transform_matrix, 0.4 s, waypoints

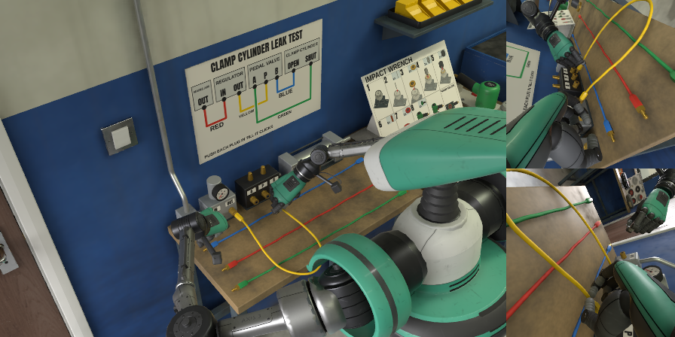R 582 -34 32, 39 6 -92, -12 99 2, 0, tips 18 38 107, 19 54 109, 7 46 62, -10 43 55, -22 42 50. L 566 223 83, 46 5 -89, -11 99 0, 7, tips 17 -31 106, 18 -64 108, 6 -43 74, -10 -40 66, -21 -39 60. Base. Camera -374 671 1139, 66 -43 -62, -58 -81 -6
right matrix: -0.911 -0.119 0.394 0.582 -0.103 0.993 0.062 -0.034 -0.398 0.015 -0.917 0.032; gripper: 0.000; thumb: 0.018 0.038 0.107; index: 0.019 0.054 0.109; middle: 0.007 0.046 0.062; ring: -0.010 0.043 0.055; little: -0.022 0.042 0.050
left matrix: -0.880 -0.115 0.462 0.566 -0.101 0.993 0.054 0.223 -0.465 0.001 -0.885 0.083; gripper: 0.007; thumb: 0.017 -0.031 0.106; index: 0.018 -0.064 0.108; middle: 0.006 -0.043 0.074; ring: -0.010 -0.040 0.066; little: -0.021 -0.039 0.060
base: 0.000 0.000 0.000

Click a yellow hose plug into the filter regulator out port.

right matrix: -0.911 -0.126 0.393 0.588 -0.112 0.992 0.058 -0.032 -0.397 0.009 -0.918 0.034; thumb: 0.019 0.052 0.099; index: 0.022 0.040 0.100; middle: 0.007 0.046 0.063; ring: -0.010 0.044 0.055; little: -0.021 0.042 0.051
left thumb: 0.017 -0.030 0.106; index: 0.018 -0.063 0.108; ring: -0.010 -0.040 0.065; little: -0.021 -0.039 0.059
